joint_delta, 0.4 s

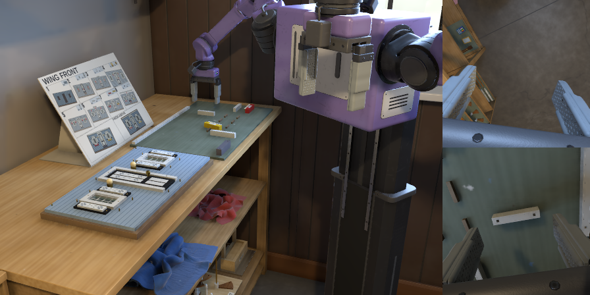R joints 58 132 66 81 112 59 -121, -12 -740 74, 1 0 -100, 57 -82 0, 86. L joints 165 62 41 114 -14 -121 81, 401 300 396, 0 0 -100, 0 100 0, 94. Torso joints 823. Base. Camera 947 816 600, -51 -77 -37, -83 55 -1

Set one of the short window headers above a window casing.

R510491486496499488507500 L500499500500500500500500 B500500500
